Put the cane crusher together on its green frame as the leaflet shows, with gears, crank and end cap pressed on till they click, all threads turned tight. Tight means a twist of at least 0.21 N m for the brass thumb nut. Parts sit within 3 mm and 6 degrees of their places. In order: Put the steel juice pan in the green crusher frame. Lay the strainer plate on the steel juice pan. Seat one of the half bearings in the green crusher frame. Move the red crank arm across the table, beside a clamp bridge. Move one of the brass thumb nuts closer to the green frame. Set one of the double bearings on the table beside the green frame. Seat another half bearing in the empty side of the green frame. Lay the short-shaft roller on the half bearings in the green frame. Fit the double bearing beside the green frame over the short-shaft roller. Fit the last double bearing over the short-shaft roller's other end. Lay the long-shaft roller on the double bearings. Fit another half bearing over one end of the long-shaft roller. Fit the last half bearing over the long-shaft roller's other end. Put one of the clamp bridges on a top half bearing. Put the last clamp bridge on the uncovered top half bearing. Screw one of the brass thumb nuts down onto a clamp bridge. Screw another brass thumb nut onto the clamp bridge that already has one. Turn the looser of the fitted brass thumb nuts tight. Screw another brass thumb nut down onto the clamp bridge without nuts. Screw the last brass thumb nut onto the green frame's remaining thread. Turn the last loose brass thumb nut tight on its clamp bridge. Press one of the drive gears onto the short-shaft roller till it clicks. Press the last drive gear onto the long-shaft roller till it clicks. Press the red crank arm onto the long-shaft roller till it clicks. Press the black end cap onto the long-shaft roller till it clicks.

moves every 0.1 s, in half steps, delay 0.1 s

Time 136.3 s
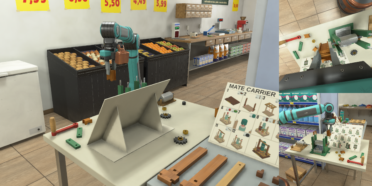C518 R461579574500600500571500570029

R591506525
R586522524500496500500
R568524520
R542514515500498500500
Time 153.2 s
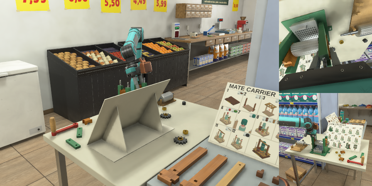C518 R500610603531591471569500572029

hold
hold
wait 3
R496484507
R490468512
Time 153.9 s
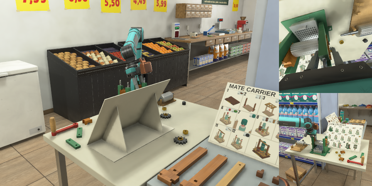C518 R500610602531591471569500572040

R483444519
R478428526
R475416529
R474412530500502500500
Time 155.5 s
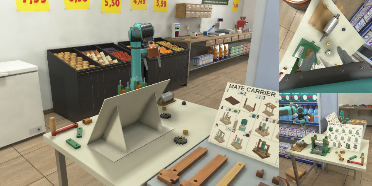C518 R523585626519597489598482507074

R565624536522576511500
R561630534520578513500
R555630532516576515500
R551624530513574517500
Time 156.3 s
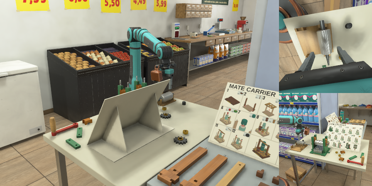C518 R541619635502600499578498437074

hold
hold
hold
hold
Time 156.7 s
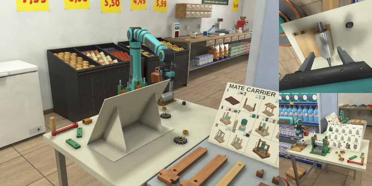C518 R543624635500600500573500431074

hold
hold
R497498500
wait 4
R497508503
R497522503
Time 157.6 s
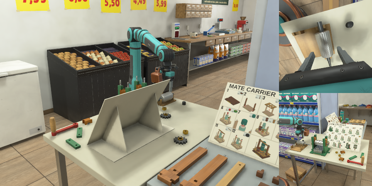C518 R542624635500600500573500431074

R497540503
R499554501
R499560501
R499558501
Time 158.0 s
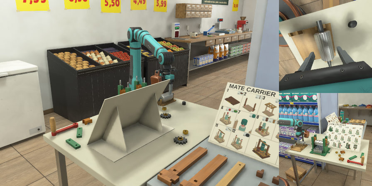C518 R542629635500600500573500431074

R499546501
R499532501
R499518501
hold
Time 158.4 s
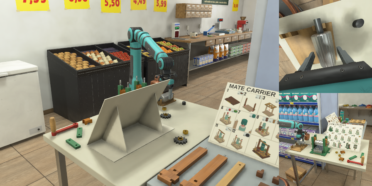C518 R542637635500600500573500431074

hold
R501500501500500500460
R501498501500500500460
R501498501500500500460
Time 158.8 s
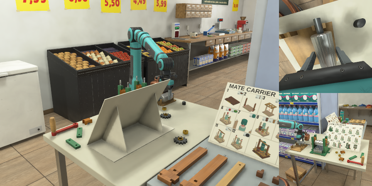C518 R542638635500600500573500431056

R500498503500500500490
R499496501500500500490
R499488501500500500490
R499476501
R500454503
R500434503
R500430503
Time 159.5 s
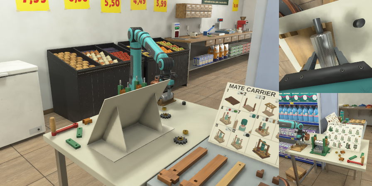C518 R542637635500600500573500431055

R499434501
R500452500
hold
hold
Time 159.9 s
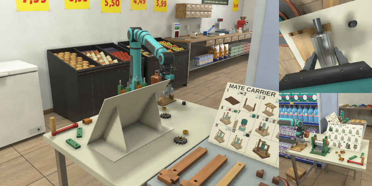C518 R542628635500600500573500431055

hold
hold
R497474500
R493454498
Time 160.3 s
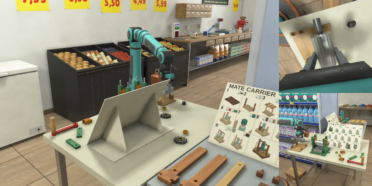C518 R542627635500600500573500431055

R486418491
R479388487
R475362480
R470350477
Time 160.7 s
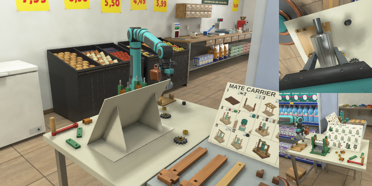C518 R540616634500600500573500431055

R461348471
R453352462
R436368450
R423388436
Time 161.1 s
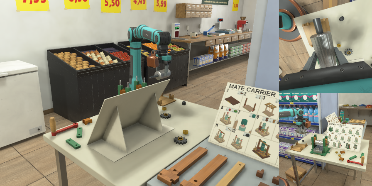C518 R534594629500600500573500431055

R406416424
R395438412
R387460406
R381474403
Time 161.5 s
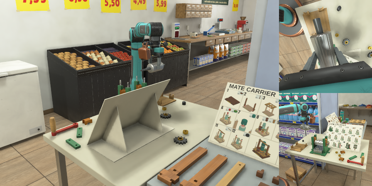C518 R520582617500600500573500431055

R380486402
R381492403
R384502406
R392514412
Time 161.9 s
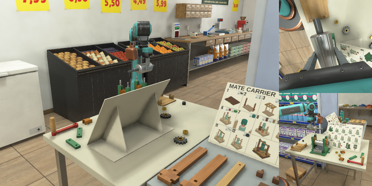C518 R502580601500600500573500431055

R412530430
R435546449
R461552471
R481548488
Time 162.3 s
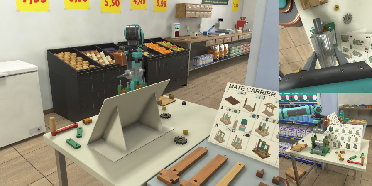C518 R488586590500600500573500431055

R493532496
hold
hold
hold
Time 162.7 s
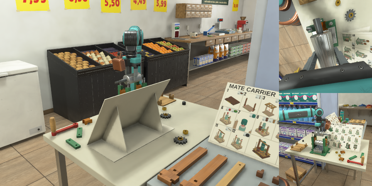C518 R487593589500600500573500431055

R501490504
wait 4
R503488503
hold
hold
R503500503
R504514504
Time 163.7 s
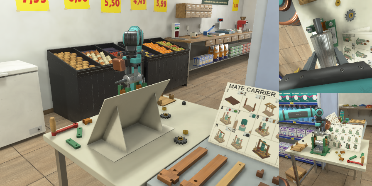C518 R487593589500600500573500431055

R503532503
R503544503
R501546504
R501540504
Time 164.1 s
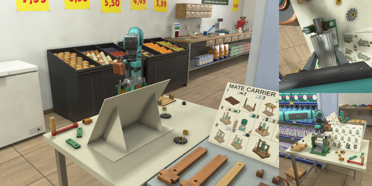C518 R487599589500600500573500431055

R501530504
R500520503
R501512501
R500504503
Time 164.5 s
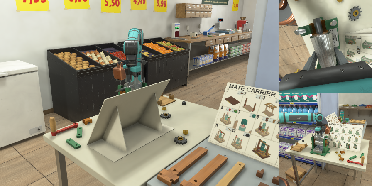C518 R487606589500600500573500431055

R503498503
R501494504
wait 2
R501502501499500501513
hold
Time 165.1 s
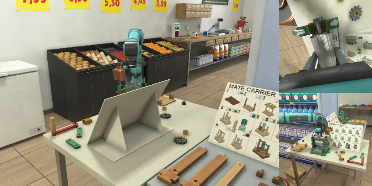C518 R487607589500600500573500431055

hold
hold
hold
hold
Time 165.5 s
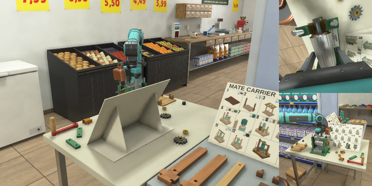C518 R487607589499600499573500431068

R501482504
R500464503
R500438503500502500500
R499420501500504500500
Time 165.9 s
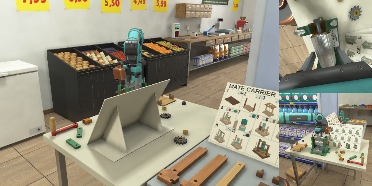C518 R487605589499600499573500431068

R492416491500510500500
R482420478500516500497
R464432452500526500500
R445442427500532500500
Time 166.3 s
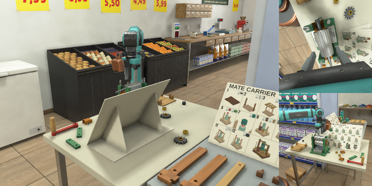C518 R486592587499600499569500427065

R428454407500536500500
R419464394501540498500
R416478392500540500500
R419494395500540500500
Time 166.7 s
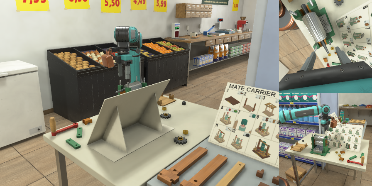C518 R475585573500600500553500415065

R425520402500538500500
R431548412500538500500
R441580422500538500500
R448604432500540500500
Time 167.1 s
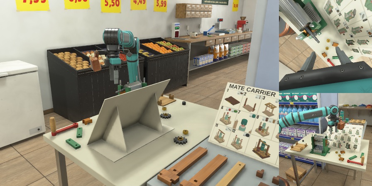C518 R463589557500600500535500406065

R455618440499542502500
R457626446499542502500
R460630450498542502500
R461632453498542500500
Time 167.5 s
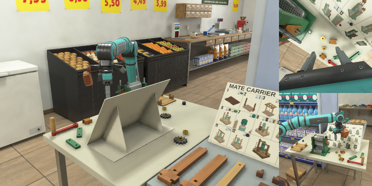C518 R456607547500600500513500401065

R465630454498540500500
R468622458500538500500
R474600466500532500500
R481572477500524500500
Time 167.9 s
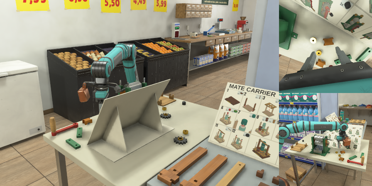C518 R450628540500600500492500400065

R489540487
hold
hold
hold
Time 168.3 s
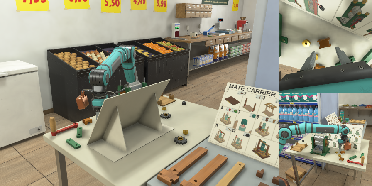C518 R448635537500600500484500401065

R500498502
hold
R500500502
R500510502
R501522504
R501538504
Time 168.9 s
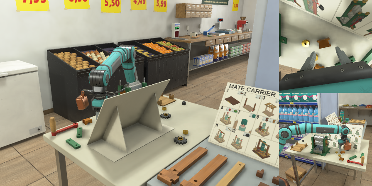C518 R448636537500600500484500401065

R501548504
R501544504
R502534502
hold
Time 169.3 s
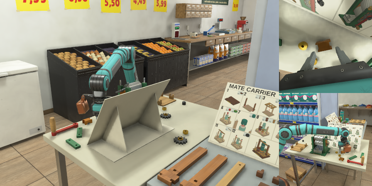C518 R448643537500600500484500401065

R502506502
R500500502
R500498502498500500460
R500496502498500500460
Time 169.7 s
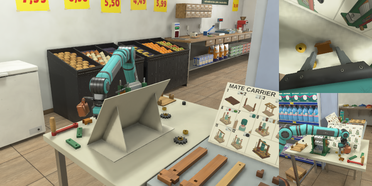C518 R449645537500600500484500401065

R500496502498500500460
R500496502500500500490
R501494504500500500490
R501486504500500500490
R501474504
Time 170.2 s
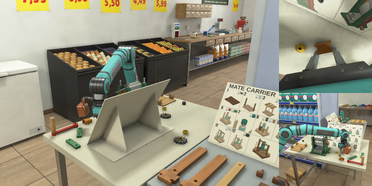C518 R448645537500600500484500401045

R500454502
R500438502
R500436502
R500446502
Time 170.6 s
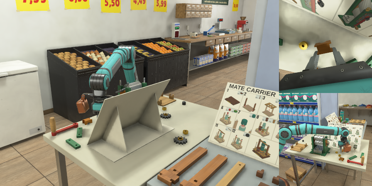C518 R448639537500600500484500401045

R502464502
hold
hold
hold
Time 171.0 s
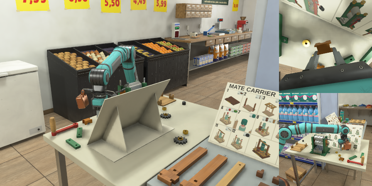C518 R448634537500600500484500401045

hold
R503482506500494500500
R506464511500488500500
R511430520500476500500
R516400528500466500500
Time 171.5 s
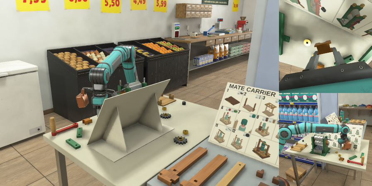C518 R449632538500600500487500401045

R522376534500458500500
R525364539500454500500
R526360540500450500500
R528358542500450500500
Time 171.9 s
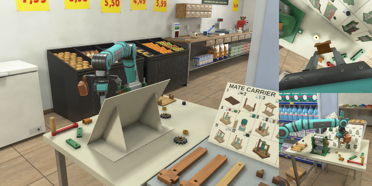C518 R452614543500600500509500400045

R531358546500448500500
R533364549500450500500
R537384555500454500500
R542408563500458500500
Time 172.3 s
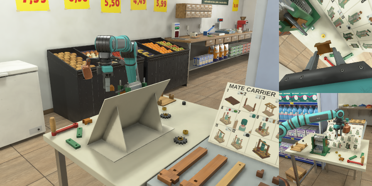C518 R456593549500600500536500407045

R550446577500460500500
R559478589501460498500
R566506600501458498500
R567522601501456498500
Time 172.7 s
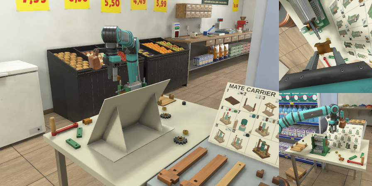C518 R464585561500600500555500417045

R556526586500462500500
R543522565500472500500
R526512540500484500500
hold
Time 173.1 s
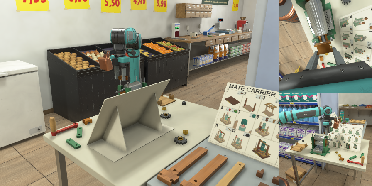C518 R472589573500600500571500429045

R504500510
hold
hold
hold
R501506501
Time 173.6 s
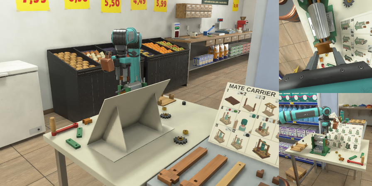C518 R473590575500600500572500431045

R501520501
R501534501
R500544503
R501542504
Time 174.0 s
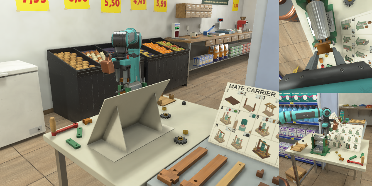C518 R473592574500600500572500431045

R501540504
R500530503
R500526503
R500520503
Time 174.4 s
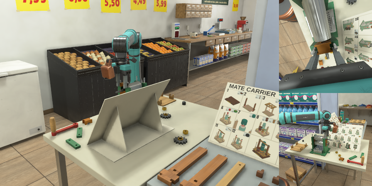C518 R473600574500600500572500431045

R503520503
R501516504
R503512503
hold
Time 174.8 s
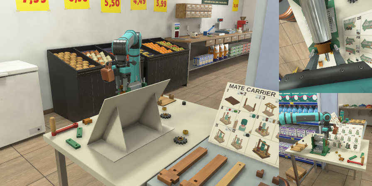C518 R473603574500600500572500431045

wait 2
R501498504
R501498504500500500500
hold
R501498504500500500513
hold
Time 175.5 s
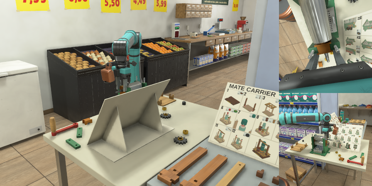C518 R473604574500600500572500431045

hold
hold
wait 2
R501482504
R501464504
